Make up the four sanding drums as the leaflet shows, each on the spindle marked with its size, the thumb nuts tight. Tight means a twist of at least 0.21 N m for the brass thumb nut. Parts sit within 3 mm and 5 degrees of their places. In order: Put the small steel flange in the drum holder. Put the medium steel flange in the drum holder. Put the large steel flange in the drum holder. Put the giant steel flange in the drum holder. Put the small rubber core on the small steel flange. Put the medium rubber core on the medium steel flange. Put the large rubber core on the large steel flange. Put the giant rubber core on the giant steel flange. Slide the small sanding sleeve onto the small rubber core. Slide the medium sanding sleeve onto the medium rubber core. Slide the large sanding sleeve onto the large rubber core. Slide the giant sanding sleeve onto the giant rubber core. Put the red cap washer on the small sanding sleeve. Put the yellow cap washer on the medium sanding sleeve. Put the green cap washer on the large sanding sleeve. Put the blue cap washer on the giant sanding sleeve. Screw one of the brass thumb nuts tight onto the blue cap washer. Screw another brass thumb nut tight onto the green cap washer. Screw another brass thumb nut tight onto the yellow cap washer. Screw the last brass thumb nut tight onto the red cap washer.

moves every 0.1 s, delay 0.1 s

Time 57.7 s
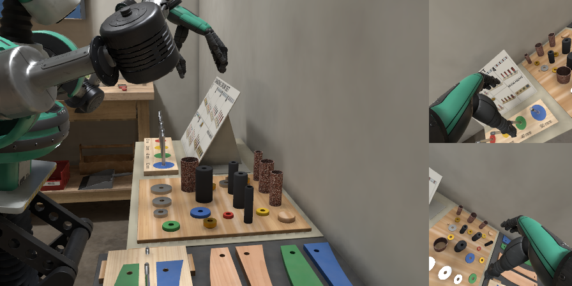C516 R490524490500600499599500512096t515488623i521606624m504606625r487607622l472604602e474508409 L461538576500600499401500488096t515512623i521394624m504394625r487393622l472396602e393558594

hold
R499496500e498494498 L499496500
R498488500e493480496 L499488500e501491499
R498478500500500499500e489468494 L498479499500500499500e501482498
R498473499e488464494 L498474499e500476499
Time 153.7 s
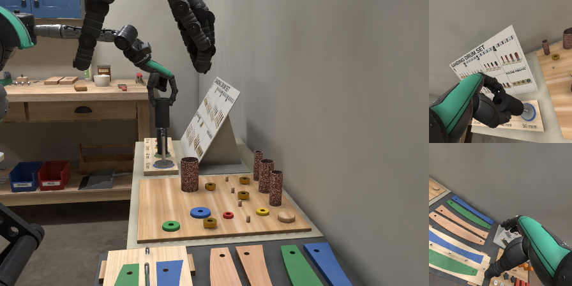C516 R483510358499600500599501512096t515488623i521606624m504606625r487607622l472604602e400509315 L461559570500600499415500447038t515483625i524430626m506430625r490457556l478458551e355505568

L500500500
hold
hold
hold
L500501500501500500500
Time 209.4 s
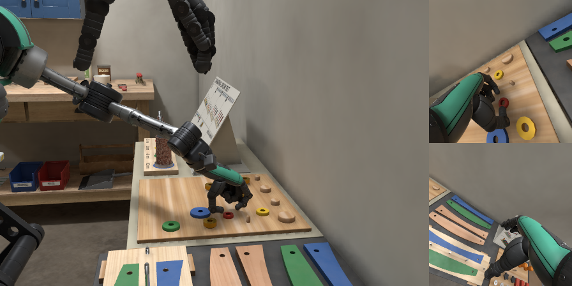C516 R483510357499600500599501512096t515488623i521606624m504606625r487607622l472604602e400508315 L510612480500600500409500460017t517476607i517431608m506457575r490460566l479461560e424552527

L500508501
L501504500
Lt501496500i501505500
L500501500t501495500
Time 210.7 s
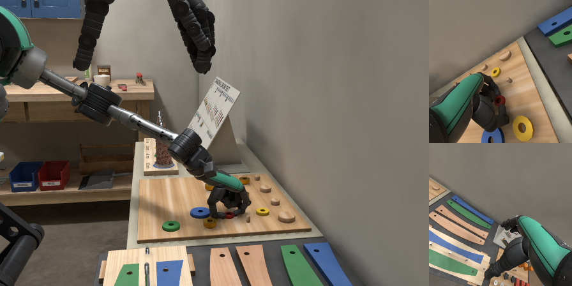C516 R483510357499600500599501512096t515488623i521606624m504606625r487607622l472604602e400508315 L510616480500600500409500460011t517472606i518436608m506457571r491460563l479461557e423553526

L499498500t501495498m500500497r499500497l500500498
L500496500t500496498m500500497l500500498
L500492500t500498499i500504499m500500497r500500497l500499498
L500485501m500499498r500499498
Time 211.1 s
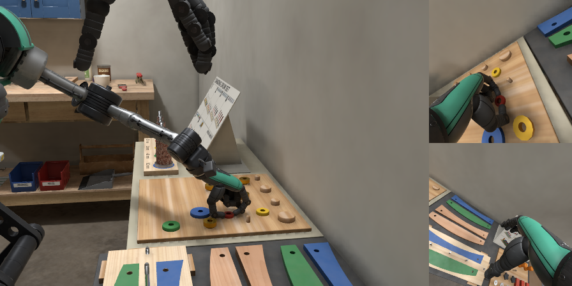C516 R483510358499600500599501512096t515488623i521606624m504606625r487607622l472604602e400508315 L510615480500600500409500459011t518472607i518436608m506456567r490460560l479460554e423553526

L498477505r500498499e502490510
L494469514500498500500m500500501
L489466526500497501500i501504498r500499501l500500501
L485469539499496501500t500497498i501505498
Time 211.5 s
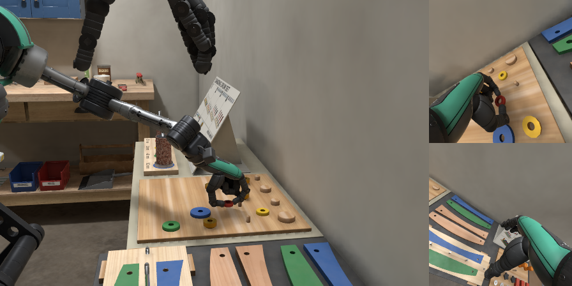C516 R483510357499600500599501512096t515488623i521606624m504606625r487607622l472604602e400508315 L509607482501600500409501459011t517472607i517436608m506456565r490458558l479459553e423550530

L482476548499495501500t500496498m500499499r500500499l500499500
L480482553500494501500i501506497m500499498l500499499e474487537
L479486554500494501500t500495497i501507497r500499498l500499498e472485535
L479489555500494501500t500494497m500500498e469485533
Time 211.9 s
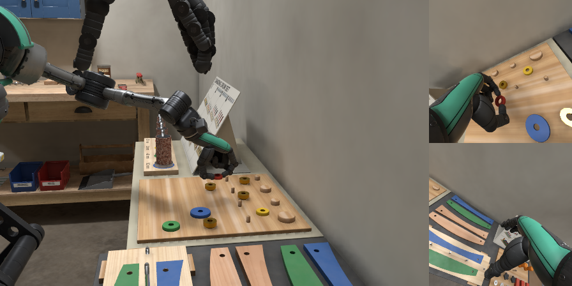C516 R483510358499600500599501512096t515488623i521606624m504606625r487607622l472604602e400508315 L503596500500600500412500453011t517472607i518436608m506455565r490458558l478459553e415545544

L479490554500494500500r499499498e467485530
L479490555500493500500t500495497i501506497e467484527
L479490555500493501500t500497498i501504498e467482524
L479491555500493501500t500498498m500500501r500500501
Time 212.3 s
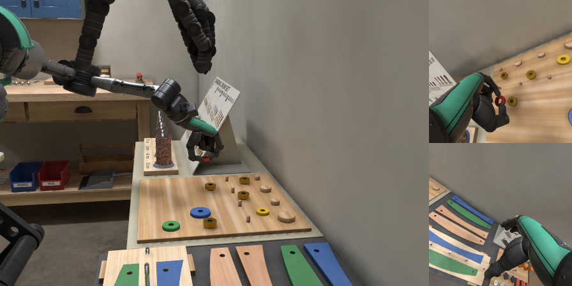C516 R483510358499600500599501512096t515488623i521606624m504606625r487607622l472604602e400508315 L494591523501600500416501445011t517472607i518436608m506455563r490457556l478458551e402539557

L479490554500493501500m500500502r500501502l501501501
L480490554500493500500l501501502
L480490554500493500500m500500502r500501502
L479490554500492500500
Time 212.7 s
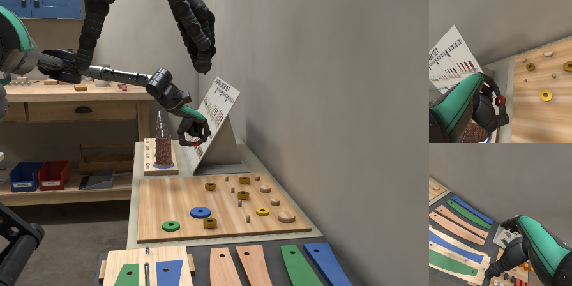C516 R483510358499600500599501512096t515488623i521606624m504606625r487607622l472604602e400508315 L486587545500600500422500437011t517472607i518436608m506455565r490458558l478459552e388531565

L479490555500492501500
L479490555500493501500
L479490554500493500500
L479490554500493500500
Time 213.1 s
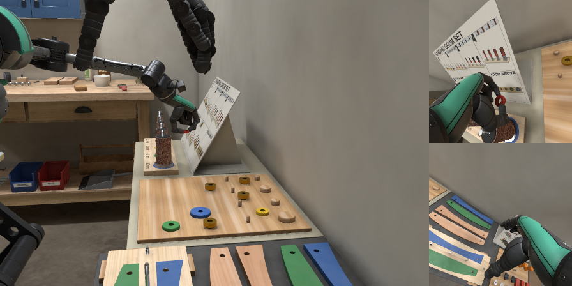C516 R483510358499600500599501512096t515488623i521606624m504606625r487607622l472604602e400508315 L477583568500600500429500429011t517472607i518436608m506455566r490458559l478459553e376522569

L479490554500492500500
L480490554500492500500
L479490554500493500500
L479490555500494500500
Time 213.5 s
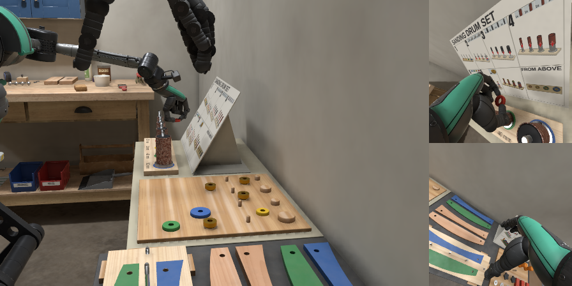C516 R483510358499600500599501512096t515488623i521606624m504606625r487607622l472604602e400508315 L469579590500600500437500422011t517472607i518436608m506455566r490458559l478459553e368515570

L479490555500494500500
L480490554500494500500
L480490554500494500500t500497498i501505498m500500499
L479491554501494500500t500496498i501506498r500499499l500500499
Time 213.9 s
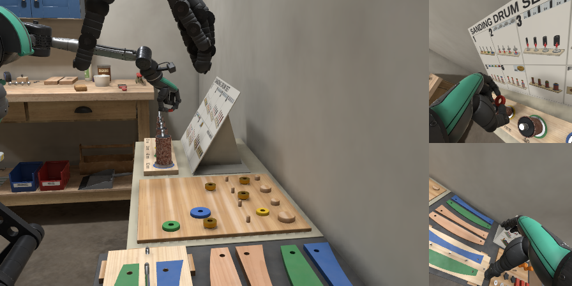C516 R483510358499600500599501512096t515488623i521606624m504606625r487607622l472604602e400508315 L460575612500600500444500417011t517472607i518436608m506455566r490458559l478459553e365512569

L480492554501494500500t500495498m500500498r500499498l500499498
L480496553500495500500i501507497m500500498
L483502546500496500500t500494497r500499498
L488511533501497500500m500500498
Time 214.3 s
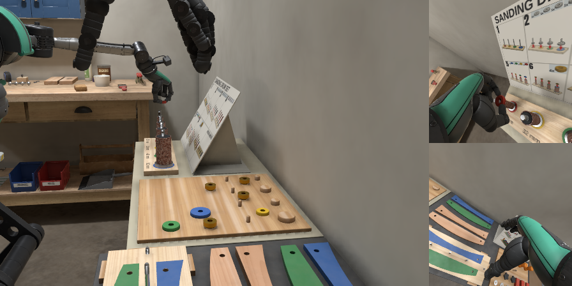C516 R483510357499600500599501512096t515488623i521606624m504606625r487607622l472604602e400508315 L452572635500600499451499413011t517472607i518436608m506455564r490458557l478458552e367514570

L494515519
L497510507
L499503502t500496497
Lt500498498i500505498
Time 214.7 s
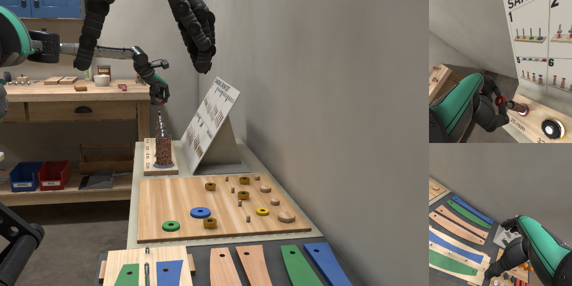C516 R483510358499600500599501512096t515488623i521606624m504606625r487607622l472604602e400508315 L448577644500600500453500412011t517472607i518436608m506455563r490457556l478458551e371517569

Li500504498m500500502r500501501
Lm500500503r500501502l501501501
Ll501501502
L500505499501500500500t500498499m500500502
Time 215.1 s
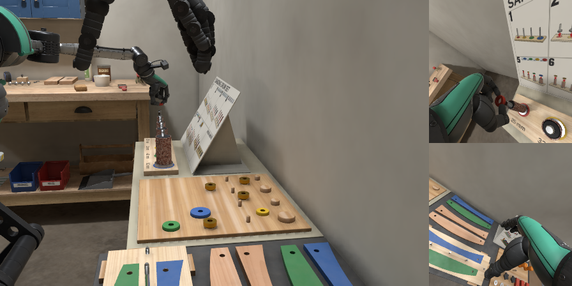C516 R483510358499600500599501512096t515488623i521606624m504606625r487607622l472604602e400508315 L448577644500600500453500412011t517472607i517436608m506455563r490457557l478458551e371517569

L500510498503500501500
L500512499503500501500
L500510500502500501500
L500507500
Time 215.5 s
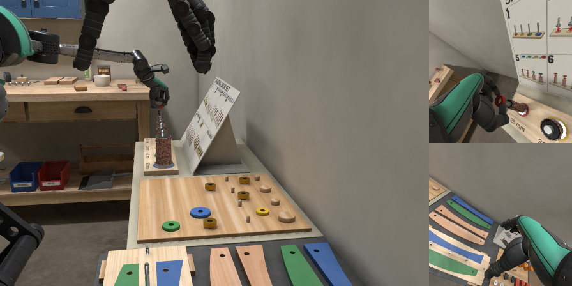C516 R483510358499600500599501512096t515488623i521606624m504606625r487607622l472604602e400508315 L448579644499600503453502412011t517472607i517436608m506455566r490458558l479459553e371518569

L500506499
L500507500
L500510500
L500511500
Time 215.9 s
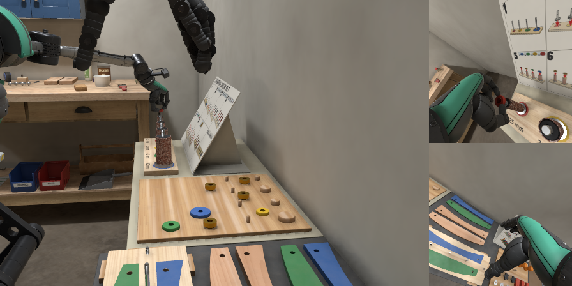C516 R483510358499600500599501512096t515488623i521606624m504606625r487607622l472604602e400508315 L448583644498600504453502412011t517472607i518436608m506455566r490458558l479459553e371519569

L500512500m500500501r500500501
L500509500t500499500i500502500
Lt500501500i500499500m500500499r500500499
Lm500500499r500500499
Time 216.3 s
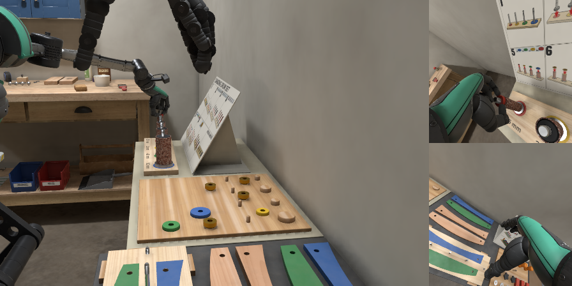C516 R483510358499600500599501512096t515488623i521606624m504606625r487607622l472604602e400508315 L448588644498600503453502412011t517472607i517436608m506455567r490458559l479459553e372520569

L500500500t500502500i500498500
Lt500503501i500497500
Lt500504500i500496500
Lt500502500m500501503r500500502l500500502
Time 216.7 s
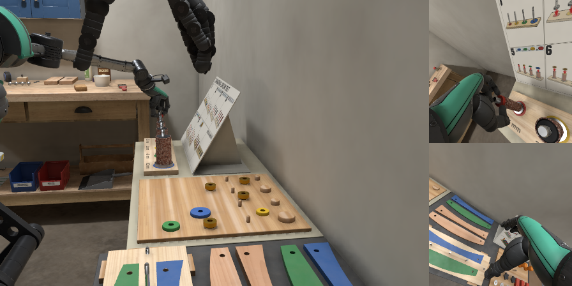C516 R483510358499600500599501512096t515488623i521606624m504606625r487607622l472604602e400508315 L448588644498600504453502412015t517475607i517433608m506455566r490458558l479459553e372520569

Lt500499499i500500499m500501505r500501505
L500491499t499503499i499496499m500500506
L501479497500501500500m500500506r500501504l500500502
L506471486500502500500m500500504r500501503
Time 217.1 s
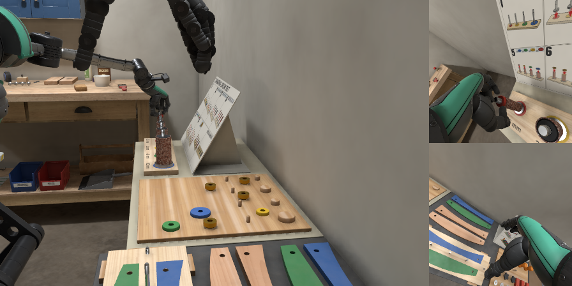C516 R483510358499600500599501512096t515488623i521606624m504606625r487607622l472604602e400508315 L448586644498600504453503412019t517477606i517429607m506456571r490459563l478459555e372520569

L512471471500503500500r500500502l500500502
L517478457499505500500r500500502
L520487450499505500500r500500501l500500501
L522496446499506500500
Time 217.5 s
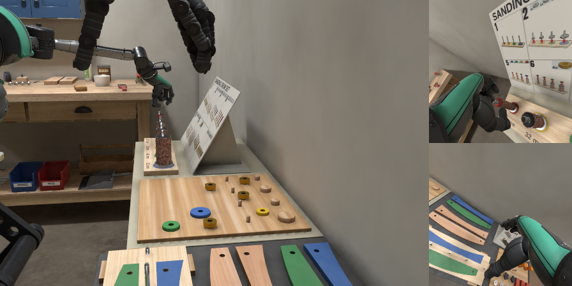C516 R483510358499600500599501512096t515488623i521606624m504606625r487607622l472604602e400508315 L454575631499600504448503414022t516479606i517427607m506457574r490459566l478459557e367514570

L523501446499506500500l500501501
L523504446499507500500
L523504446499507500500
L523504446499507500500l501500501
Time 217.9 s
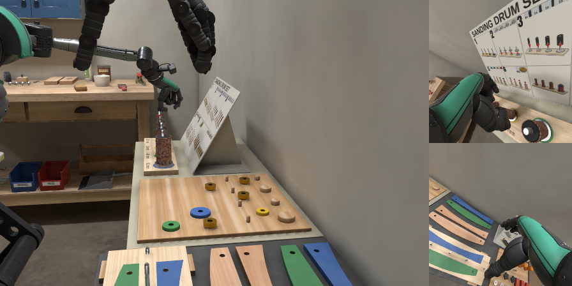C516 R483510358499600500599501512096t515488623i521606624m504606625r487607622l472604602e400508315 L462575612499600503442502419022t516479606i517427607m506457574r490460566l478460558e366513569

L524504446499507500500
L524504446499508500500l501500501
L523504446499508500500l500501501e517512500
L523504447500508500500
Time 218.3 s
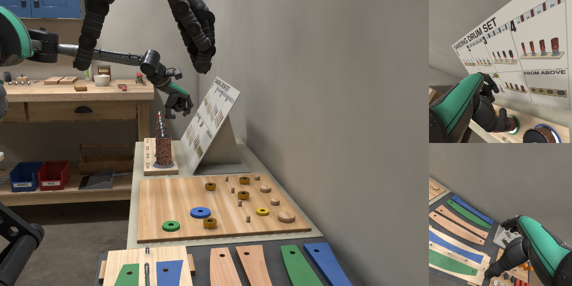C516 R483510358499600500599501512096t515488623i521606624m504606625r487607622l472604602e400508315 L473577587500600502433501426022t516479606i517427607m506457574r490460566l479460559e370517569

L524502447500508500500
L525504447499508501500
L526504447499509500500
L526504448500509500500
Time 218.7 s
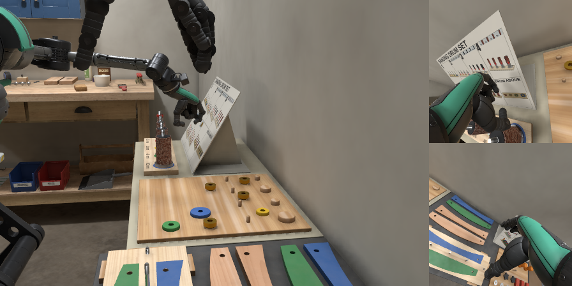C516 R483510358499600500599501512096t515488623i521606624m504606625r487607622l472604602e400509315 L481579567499600502426501433022t516479606i517427607m506457574r490460566l478461560e379523568

L526504448500508500500
L528504449500508500500
L529504449499508500500
L530503450499508500500
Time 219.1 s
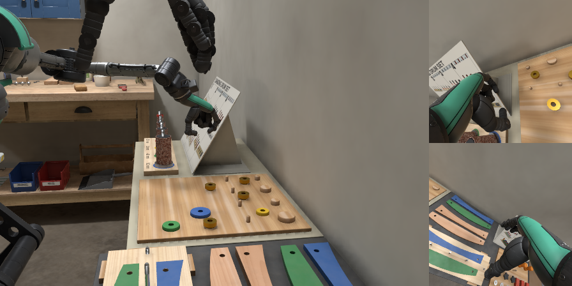C516 R483510358499600500599501512096t515488623i521606624m504606625r487607622l472604602e400509315 L494581544499600502418501443022t516479606i517427607m506457574r490460566l478461560e393531564

L530503450500508499500e536512477
L531503450500508499500e536509475
L531503451500508499500e536508472
L532504451500507500500e535508469
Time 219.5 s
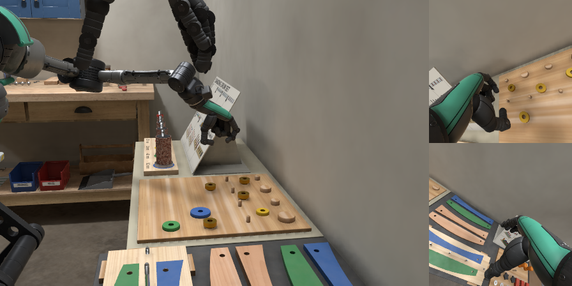C516 R483510358499600500599501512096t515488623i521606624m504606625r487607622l472604602e400508315 L506582523500600501412500453022t516479606i517427607m506457574r490460566l478461560e408537554

L532503452500507499500e534506466
L532506452500507499500e532504464
L532510453500507499500
L531517455500506499500
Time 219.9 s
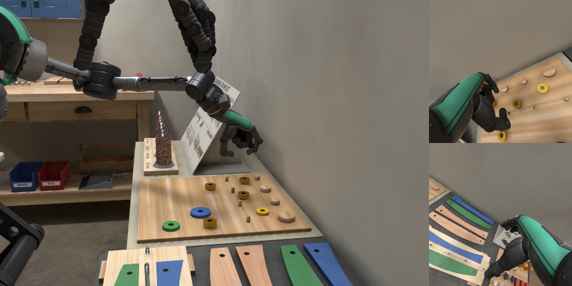C516 R483510358499600499599501512096t515488623i521606624m504606625r487607622l472604602e400508315 L520585503499600501407500462022t516479606i517427607m506457574r490460566l478461560e422539540

L529525458499506499500
L523535467499505499500
L516544477500505499500
L509546488500503499500
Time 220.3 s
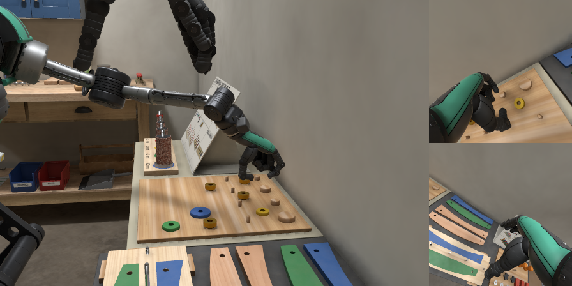C516 R483510357499600500599501512096t515488623i521606624m504606625r487607622l472604602e400508315 L530597487499600500405499470022t516479606i517427607m506457574r490460566l478461560e432542523

L504539496500502499500
L501525501
L499512502
hold
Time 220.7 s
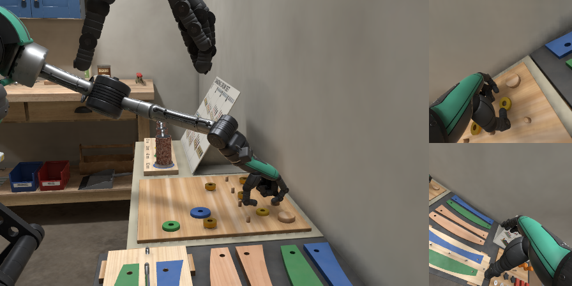C516 R483510358499600500599501512096t515488623i521606624m504606625r487607622l472604602e400508315 L532610485499600500404499472022t516479606i517427607m506457574r490460566l478461560e432546515

hold
hold
L500501500
L500506500
L499511500
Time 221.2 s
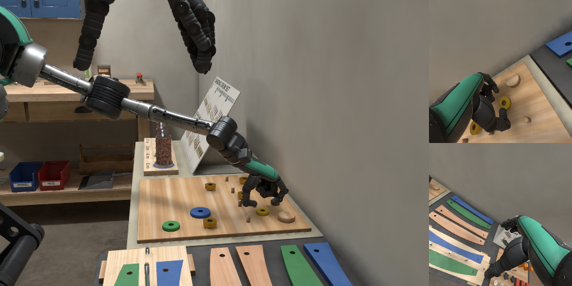C516 R483510358499600500599501512096t515488623i521606624m504606625r487607622l472604602e400508315 L532611485500600500404500472022t516479606i517427607m506457574r490460566l478461560e432547515

L499512501
L500510500
L500505500
Lt500497500i500502500
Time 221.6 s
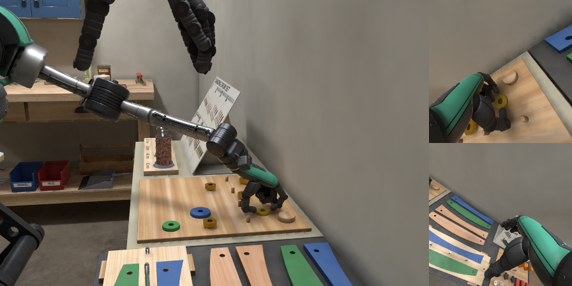C516 R483510357499600500599501512096t515488623i521606624m504606625r487607622l472604602e400508315 L531615485500600500404500472022t516479606i517427607m506457574r490460566l478461560e432548513

L500500500t501495500i501505500
L500501500
L500501500i501505500
L500501500t500501500i500502500
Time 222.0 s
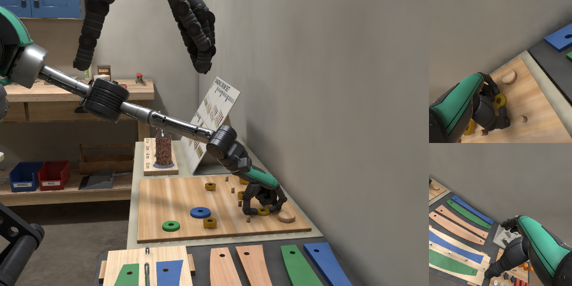C516 R483510358499600500599501512096t515488623i521606624m504606625r487607622l472604602e400508315 L531616485500600500404500472017t517475606i517431607m506457574r490460566l478461560e432548513

Ll500500499
Lt500498499i500503499m500500497r500500497l501500498
Lt500495498i501505498l501500497
Lm500500497r500500497
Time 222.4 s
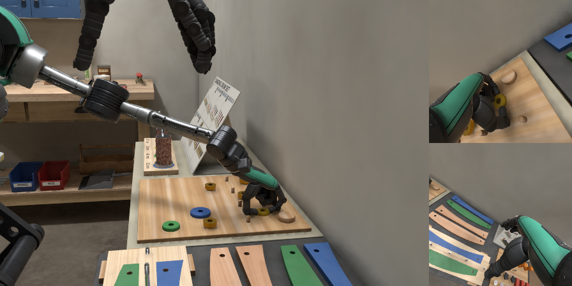C516 R483510357499600500599501512096t515488623i521606624m504606625r487607622l472604602e400508315 L531616485500600500404500472016t517476606i517432607m506456572r490460565l479461559e432548513

Lt500494498i501506498m500500497r500500497l501500497
L500499501m500500497r500500497e501496502
L500498501i501507498m500500497r500500497l501499498
L500496500m500500497r500500497l500500498
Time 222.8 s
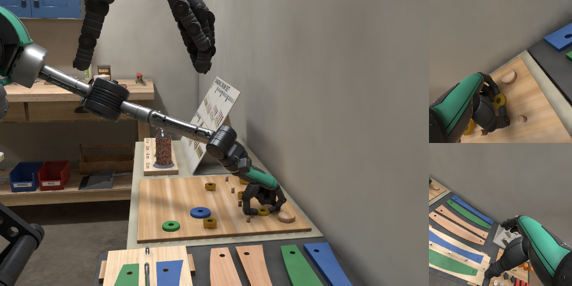C516 R483510357499600500599501512096t515488623i521606624m504606625r487607622l472604602e400508315 L531616485500600500404500472015t517475606i517432607m506456569r490460561l479461555e432548513

L499494499
L499488501m500500497r500499497l500500498
L497483504
L491477513
